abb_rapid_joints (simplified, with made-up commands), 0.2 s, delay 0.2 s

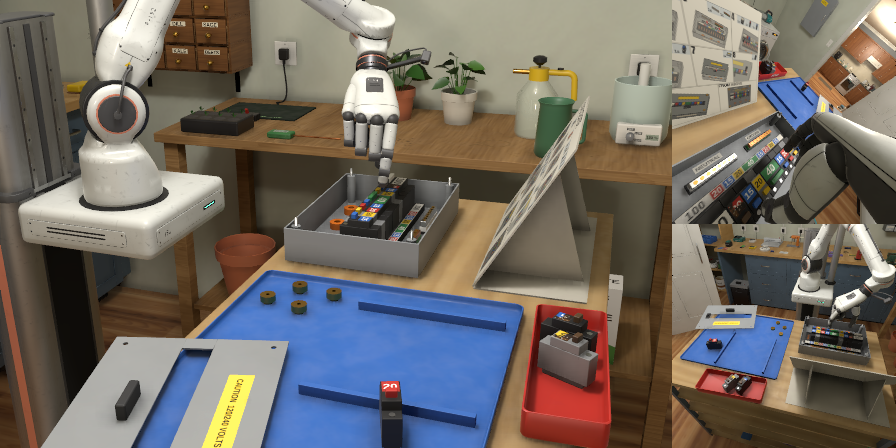R joints -41 22 103 -61 89 100, 519 225 141, -2 -1 -100, 34 -94 0, 62, tips 21 9 177, 21 123 178, 9 62 105, -14 57 94, -31 56 84. Torso joints 578. Base. Camera 951 -1203 599, -32 87 -36, 94 34 -2
MoveAbsJ [-40.7,21.6,102.8,-61.3,89.4,99.5], v10, fine, tool0;
g_MoveTo 62.1;
Set_thumb [21.1,9.3,176.7];
Set_index [21.1,123.4,178.2];
Set_middle [8.9,62.0,105.1];
Set_ring [-13.8,56.9,93.6];
Set_little [-30.7,55.6,84.2];
Set_torso [577.8];
Set_base [0.0,0.0,0.0];

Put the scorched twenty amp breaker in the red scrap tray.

MoveAbsJ [-43.1,11.7,116.4,-63.5,59.3,86.9], v300, fine, tool0;
g_MoveTo 61.7;
Set_thumb [20.6,9.1,176.7];
Set_index [21.1,123.2,178.2];
Set_middle [8.9,61.9,104.7];
Set_ring [-13.8,56.8,93.7];
Set_little [-30.4,55.6,84.3];
Set_base [0.0,0.1,0.0];
